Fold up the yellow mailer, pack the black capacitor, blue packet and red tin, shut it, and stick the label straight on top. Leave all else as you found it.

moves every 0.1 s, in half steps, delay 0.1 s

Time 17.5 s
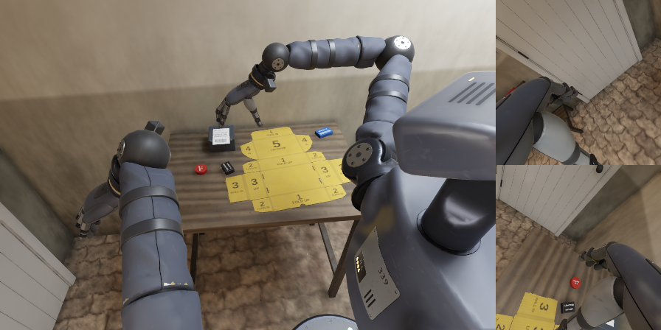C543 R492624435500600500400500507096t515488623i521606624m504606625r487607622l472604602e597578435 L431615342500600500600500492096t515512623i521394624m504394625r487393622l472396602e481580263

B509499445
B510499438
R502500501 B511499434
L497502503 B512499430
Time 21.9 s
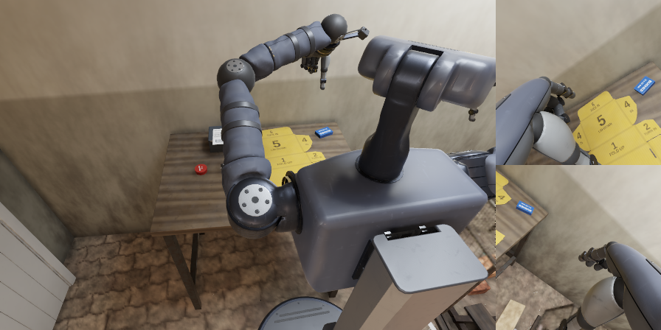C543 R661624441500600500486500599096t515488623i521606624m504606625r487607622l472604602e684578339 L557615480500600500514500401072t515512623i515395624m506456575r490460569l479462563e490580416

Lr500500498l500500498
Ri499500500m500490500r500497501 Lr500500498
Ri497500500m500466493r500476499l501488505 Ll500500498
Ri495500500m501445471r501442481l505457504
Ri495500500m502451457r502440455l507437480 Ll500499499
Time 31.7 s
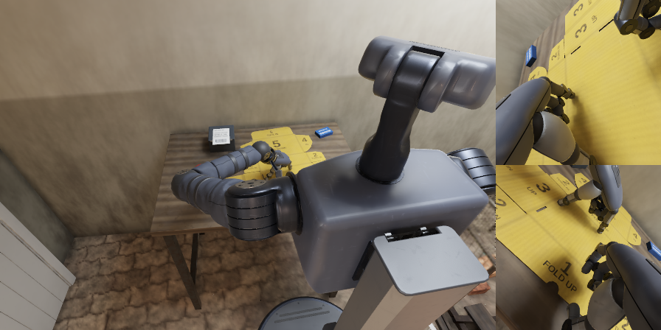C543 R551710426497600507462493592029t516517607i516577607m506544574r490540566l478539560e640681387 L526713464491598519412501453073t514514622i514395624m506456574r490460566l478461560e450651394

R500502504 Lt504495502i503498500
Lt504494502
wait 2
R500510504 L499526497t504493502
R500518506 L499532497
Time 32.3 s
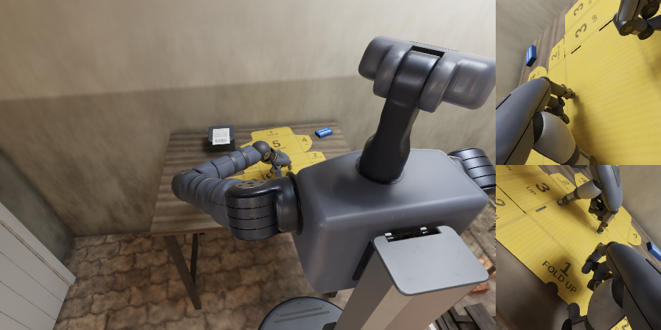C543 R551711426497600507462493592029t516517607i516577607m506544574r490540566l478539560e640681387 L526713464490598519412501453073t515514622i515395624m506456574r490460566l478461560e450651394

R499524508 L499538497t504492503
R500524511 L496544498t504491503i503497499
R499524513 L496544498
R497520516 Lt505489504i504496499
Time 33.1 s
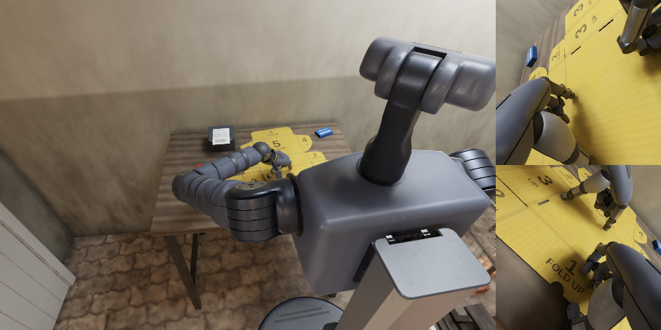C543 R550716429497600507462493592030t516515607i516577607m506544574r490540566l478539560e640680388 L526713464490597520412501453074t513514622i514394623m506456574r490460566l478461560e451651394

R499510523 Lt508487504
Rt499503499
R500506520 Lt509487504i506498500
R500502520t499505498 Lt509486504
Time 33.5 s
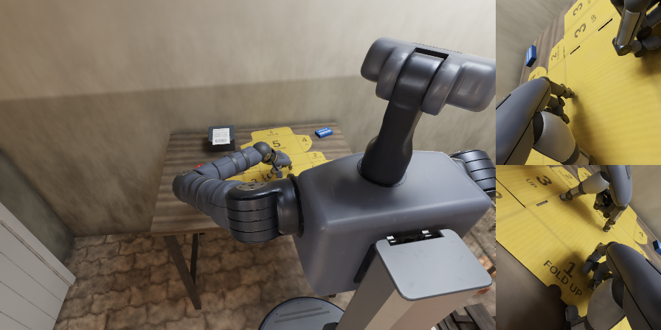C543 R550716429497600506462493592032t517514608i516577607m506544574r490540566l478539560e639680388 L526713464490597520412500452074t513514622i514393623m506456574r490460566l478461560e451651394

R499496519 Lt509486504i506499500
R499490519t498506498
R498482521t498506497 Lt509485504
R498478521504500502500 Li505501501
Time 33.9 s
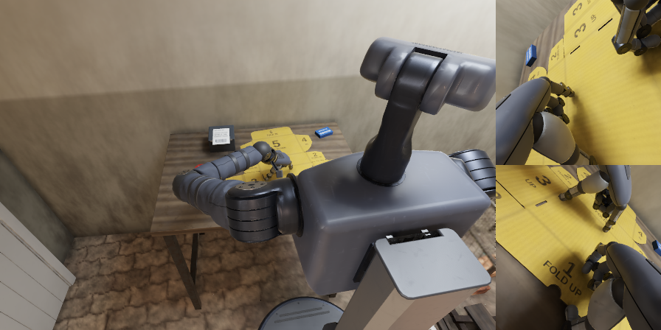C543 R550715430498600506462493592031t517514608i516577607m506544574r490540566l478539560e639680388 L526713464490597520412500452075t514514622i515392623m506456574r490460566l478461560e451651395

R494472524507500503500t498507496 Lt509484504
R495468526509500504500 Li505502501
R496476524507502503500 Lt510484505i506504502
Rt501498500 L495544496496502498500t510483505
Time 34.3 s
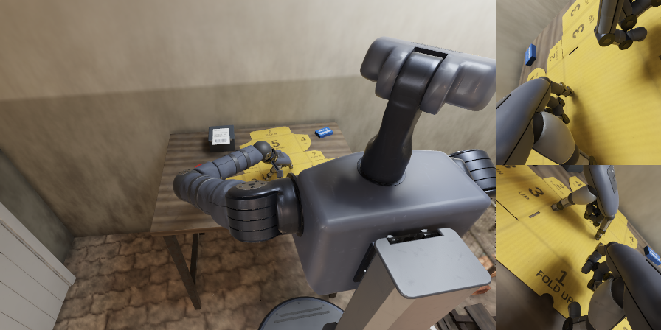C543 R550709432496599511462488592026t515520605i516577607m506544574r490540566l478539560e639680390 L526713465489597520412500452075t514514622i515391622m506456574r490460566l478461560e451651395

Rt501496502 Li505505502
Rt501496502 L496544494t509482505
Li504507502
Li504508503
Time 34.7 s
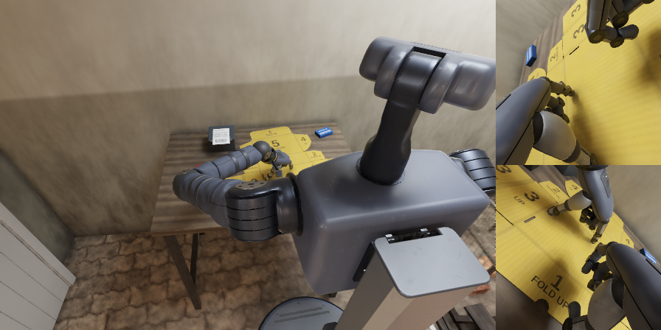C543 R550708433496599512463487592028t516517607i516577607m506544574r490540566l478539560e639680390 L526713465490597520412500453075t515514622i516391622m506456574r490460566l478461560e451651395

R500504506 Lt509482505i504510504
R500506506 Lt509481505i504512504
Li504514504
Li504515505
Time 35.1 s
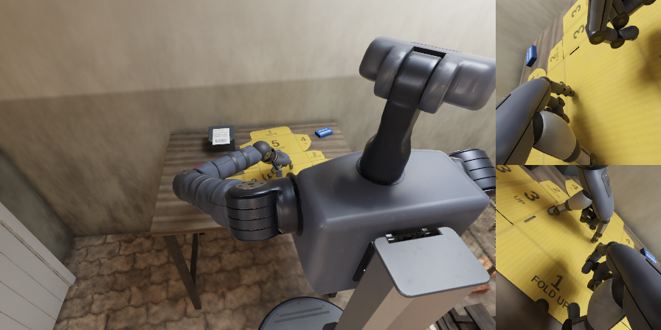C543 R550709433496599512463487592029t516517607i516577607m506544574r490540566l478539560e639680390 L527713465490597520412501453075t515514622i516392622m506456574r490460566l478461560e451651395

Lt509480505i504516505
Li503517505
hold
R500504500498500499500 Lt508479505
R501508487494500498500 Lt509478505
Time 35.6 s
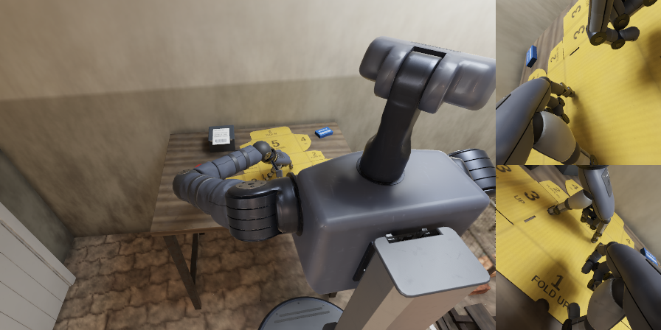C543 R550709433496599512463487592029t516517607i516577607m506544574r490540566l478539560e639680389 L527713465490597520412501453075t515515622i515393623m506456574r490460566l478461560e451651395

R503510477492500499500
R504512476492498499500 Lt509477505
R504510480494500498500
R501508492496500498500
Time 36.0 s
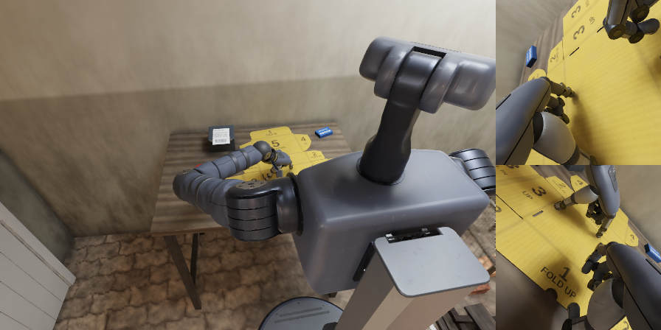C543 R550710428496600508462491592029t516517607i516577607m506544574r490540566l478539560e640680388 L527713465490597520412501453075t515515622i515393623m506456574r490460566l478461560e451651395

Lt509476505
hold
R500502506 Lt509475505
R501506509
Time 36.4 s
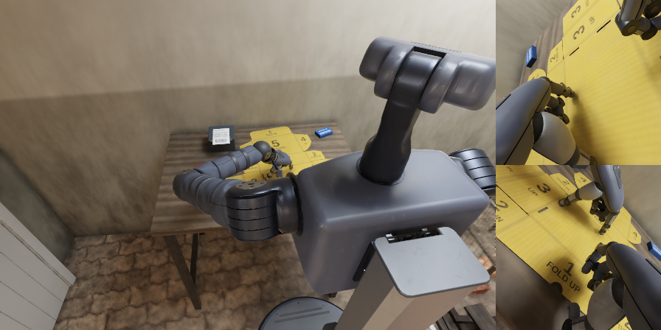C543 R551711426497600507462493592029t516517607i516577607m506544574r490540566l478539560e640681387 L527713465490597520412501453075t515515622i515393623m506456574r490460566l478461560e451651395

R502516512498498499500e506494507
R502524516 L494546493t509474505
R503526519500498500500 L494548493
R501524518500498500500
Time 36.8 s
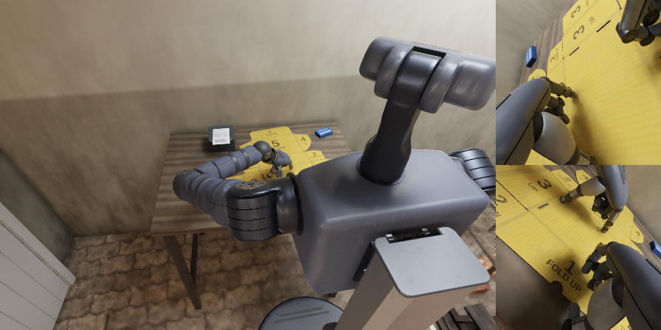C543 R551714428497600507461493592029t516517607i516577607m506544574r490540566l478539560e641680388 L527713465490597520412501453075t515515622i515393623m506456574r490460566l478461560e451651395

R499522517 Lt509474506
R497516516 Lt509475505
R497510518 Lt509476505
R497510523
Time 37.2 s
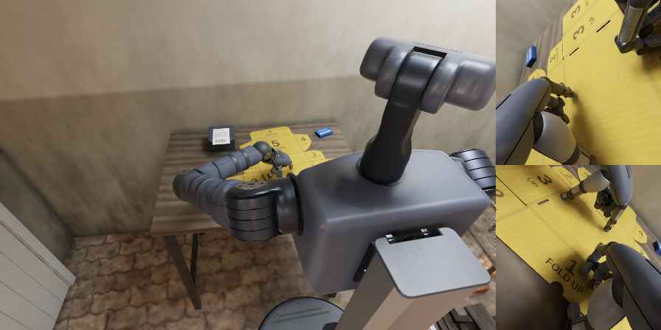C543 R551716430497600506460493592029t516516607i516577607m506544574r490540566l478539560e641680388 L527713465490597520412501453075t514514622i515393623m506456574r490460566l478461560e451651395

R495510526 Lt510477505
R495510526500500500500 Li505516504
R496512524 Lt511478505
R497510523t499504498 Lt511479505
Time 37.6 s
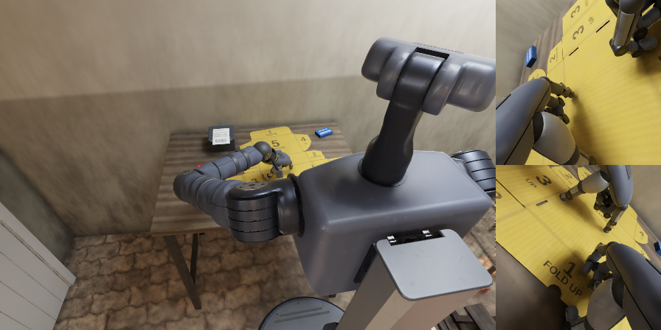C543 R551716431497600505460494592033t516513608i516577607m506544574r490540566l478539560e640680389 L527713465490597521412501453075t513514622i514393623m506456574r490460566l478461560e451651395

R498506521t499506498 Li506516505
R498502521 Lt512480505
R497496523t499507497 Lt512480505
R497490523t498508497
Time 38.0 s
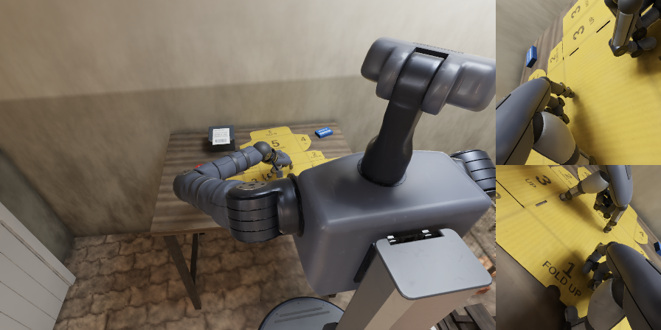C543 R551716431498600505460494592033t517512609i516577607m506544574r490540566l478539560e640680389 L527713465490597521412501453075t514515622i515393623m506456574r490460566l478461560e451651395

R495482522506500502500t498509496 Lt512481505
R494474524507500503500t498509495
R494468526509500504500
R493470527509500504500t499509494 Li507515504
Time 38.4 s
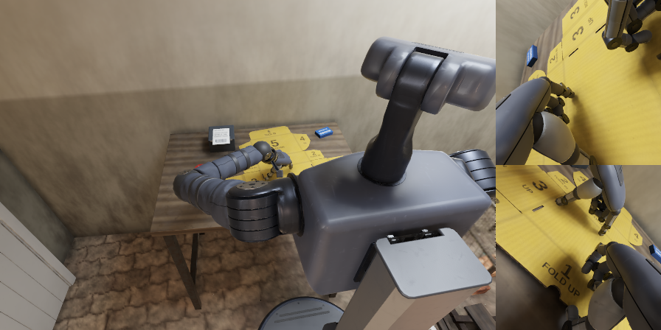C543 R551711432496600509460490591030t516515608i516577607m506544574r490540566l478539560e641679390 L527713465490597521412501452074t514514622i514394623m506456574r490460566l478461560e451651395

hold
hold
Rt499507494 Lt513482505
hold
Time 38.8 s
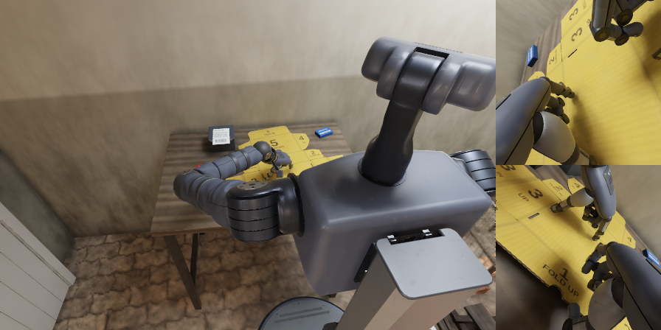C543 R551709432495599511460488591028t516517607i516577607m506544574r490540566l478539560e641679390 L527713465490597521412501452074t514514622i514394623m506456574r490460566l478461560e451651395

hold
R493500523t500505496 Li508515505
Rt500504496 Lt514482505
hold
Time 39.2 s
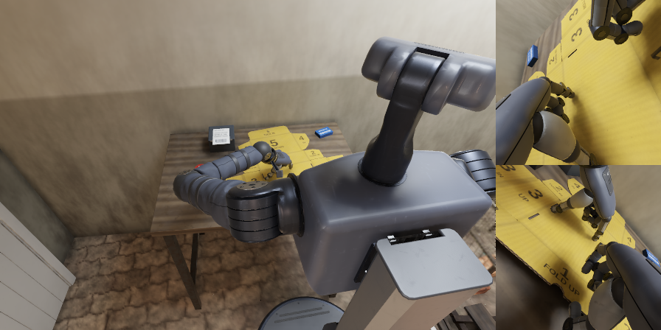C543 R551709432495599511460488591027t515518606i516577607m506544574r490540566l478539560e641679390 L527713465490597521412501452073t514513622i515394623m506456574r490460566l478461560e451651395

Rt500503497 Li508515504
R492490534506500502500 L495548491t515483504
R492474549509496504500e506486522
R493466562514496508500t500503497e509482525
R499468554514498508500t500496501e510484517
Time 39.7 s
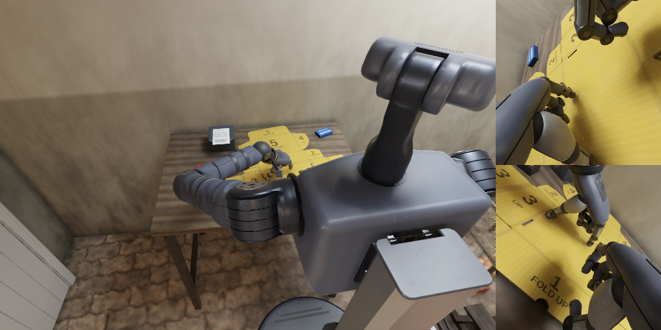C543 R550706437494599515459484590023t516522604i516577607m506544574r490540566l478539560e641677392 L527713465490597521412501453073t515514622i516395624m506456574r490460566l478461560e451651395

R507472551515500506500t500494502e512488512
R510480554513500505500t500495502e513486510 Li505514504
R512494559e512484514 Lt513481505
R514504565e507484518 Li505514504
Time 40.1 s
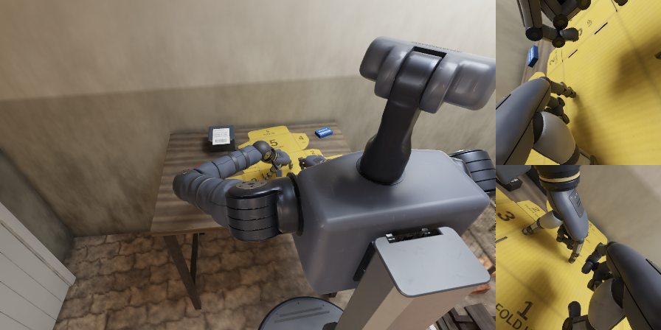C543 R551699449488596525459472587028t516517606i516577607m506544574r490540566l478539560e644673396 L526713466490597521412501453073t516514622i517395624m506456574r490460566l478461560e451651395

R514516560494500498500e501486522 Lt512481505i504514504
R512524555491500496500e497486523
R507530546491500496500
R502532536491500496500
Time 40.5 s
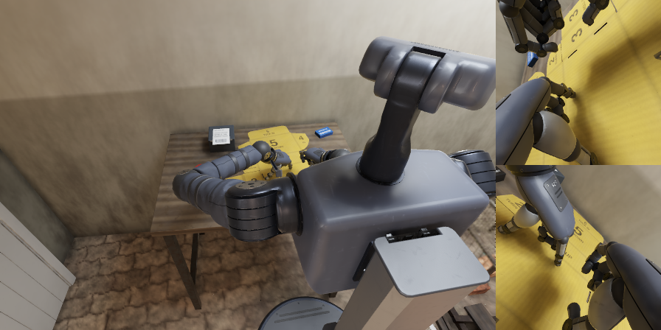C543 R554702460490597522459476588028t516517607i516577607m506544574r490540566l478539560e644671400 L526713465490597521412501453073t515513622i516395624m506456574r490460566l478461560e451651395

R500530526493500497500
R498528521494500498500 Lt513482504
R498522514494500498500
hold
